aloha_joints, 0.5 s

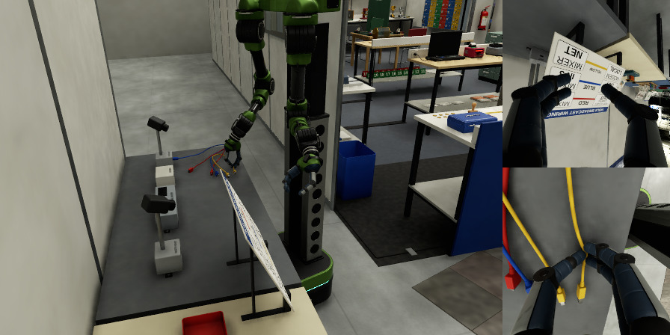R joints -40 -36 110 -39 -51 -112, 249 -151 18, 1 0 -100, -99 16 -1, 0, tips 0 -9 146, 12 5 147, -12 5 147. L joints 62 -18 119 -8 -37 -106, 346 589 230, 76 31 -57, -37 93 0, 44, tips 0 31 145, 12 -30 146, -12 -30 147. Torso joints 816. Base. Camera 1042 1612 899, -41 -81 -42, -88 47 -3
[1.090, -0.314, 2.077, -0.133, -0.649, -1.847, 0.35, 0.000, 0.031, 0.145, 0.012, -0.030, 0.146, -0.012, -0.030, 0.147, -0.692, -0.632, 1.917, -0.674, -0.895, -1.959, 0.00, 0.000, -0.009, 0.146, 0.012, 0.005, 0.147, -0.012, 0.005, 0.147, 0.816, 0.000, 0.000, 0.000]

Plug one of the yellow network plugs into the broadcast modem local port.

[1.090, -0.314, 2.077, -0.133, -0.650, -1.847, 0.35, 0.000, 0.031, 0.145, 0.012, -0.030, 0.146, -0.012, -0.030, 0.147, -0.691, -0.632, 1.915, -0.675, -0.893, -1.959, 0.37, 0.000, -0.032, 0.145, 0.012, 0.032, 0.146, -0.012, 0.030, 0.147, 0.816, 0.000, 0.000, 0.000]
